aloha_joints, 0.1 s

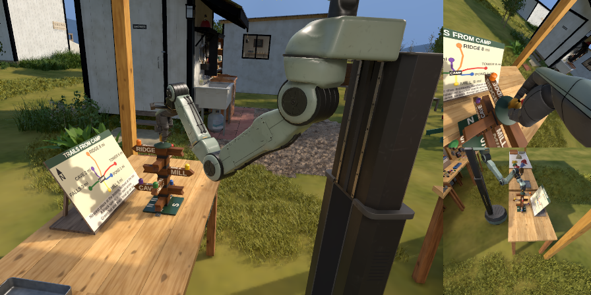R joints 51 42 95 -9 -96 10, 509 -556 361, 4 -6 -100, 41 -91 8, 11, tips 21 35 148, 21 76 150, 8 54 75, -14 51 67. Torso joints 660. Base. Camera 341 668 740, -8 -94 -33, -100 7 5
[0.895, 0.732, 1.653, -0.156, -1.677, 0.181, 0.10, 0.021, 0.035, 0.148, 0.021, 0.076, 0.150, 0.008, 0.054, 0.075, -0.014, 0.051, 0.067, 0.660, 0.000, 0.000, 0.000]

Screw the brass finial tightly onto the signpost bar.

[0.895, 0.726, 1.648, -0.155, -1.671, 0.182, 0.00, 0.021, 0.043, 0.146, 0.022, 0.066, 0.148, 0.008, 0.054, 0.075, -0.014, 0.051, 0.067, 0.660, 0.000, 0.000, 0.000]
